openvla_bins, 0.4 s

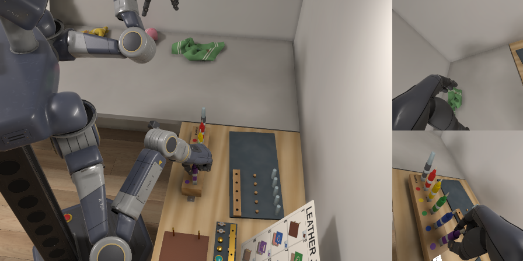R -1 120 1174, 1 69 72, 84 -40 37, 9, tips 18 30 125, 16 62 126, 7 44 70, -10 42 61, -22 41 56. L -125 -423 1325, 0 69 72, -91 29 -28, 96, tips 15 12 123, 21 -106 124, 4 -106 125, -13 -107 122, -28 -104 102. Base. Camera 1041, 0 -69 -72

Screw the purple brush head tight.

128 128 128 128 128 128 12 116 133 128 139 124 128 128 128 128 128 128 128 128 128 128 128 128 128 128 128 128 255 128 128 128 128 128 128 128 128 128 128 128 128 128 128 128 128 128 128
